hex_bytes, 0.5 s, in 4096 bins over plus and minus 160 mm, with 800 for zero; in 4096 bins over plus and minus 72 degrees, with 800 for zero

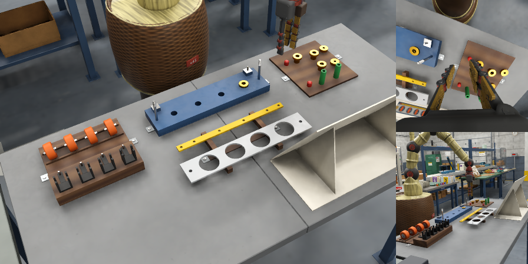R 238 882 1185, -1 100 0, 65 1 76, 41. Camera 992, -4 73 68, 100 5 0

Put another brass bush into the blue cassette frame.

73CA9D9B68037FB737B04
